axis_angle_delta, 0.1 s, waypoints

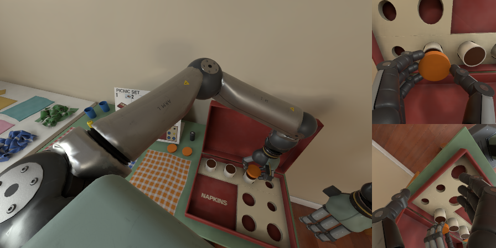R 418 -279 170, 2 0 -100, -89 46 -1, 85, tips 0 -52 145, 23 50 147, 0 50 147, -23 50 147. L 508 -81 113, -1 1 -100, -14 99 1, 53, tips 0 36 145, 23 -25 147, 0 -34 146, -23 -25 147. Base. Head 32 46. Camera 124 40 681, 59 37 -72, 52 -85 0

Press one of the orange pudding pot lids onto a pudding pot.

right position: 0.0 0.0 0.0; gripper: 8.5; thumb: 0.0 0.0 0.0; index: 0.0 0.0 0.0; middle: 0.0 0.0 0.0; ring: 0.0 0.0 0.0
left position: 0.1 -0.3 -0.3; rotation: -0.50 -0.87 -0.04 0.2; gripper: 3.8; thumb: 0.0 -1.4 -0.3; index: 0.0 0.8 -0.2; middle: 0.0 0.6 -0.1; ring: 0.0 0.9 -0.2
base: 0.0 0.0 0.0
head: -0.2 0.0
